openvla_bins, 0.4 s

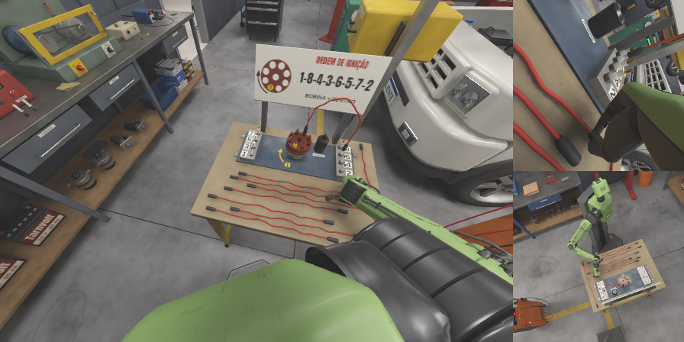R 409 96 744, 46 57 68, 20 -82 54, 3, tips 15 34 124, 16 60 125, 7 44 66, -10 41 57. Base. Head -18 56. Camera 698, 0 -56 -83

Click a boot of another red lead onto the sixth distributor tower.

112 82 113 153 117 125 0 128 128 128 128 128 128 128 128 126 128 129 127 128 128 128 128 128
